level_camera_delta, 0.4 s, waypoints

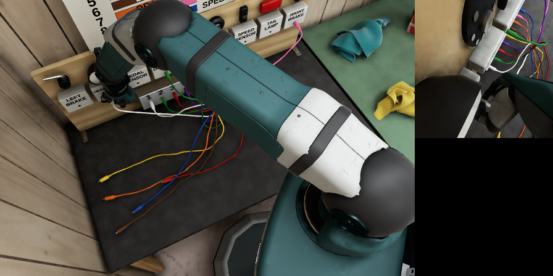R -336 816 528, -72 69 -1, 67 70 26, 0, tips 18 36 106, 19 56 108, 6 45 62. Base. Camera 990, -4 90 44, 100 4 0

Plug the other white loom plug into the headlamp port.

R498501504501499500499t502518488i504483488m500500500 B500500500
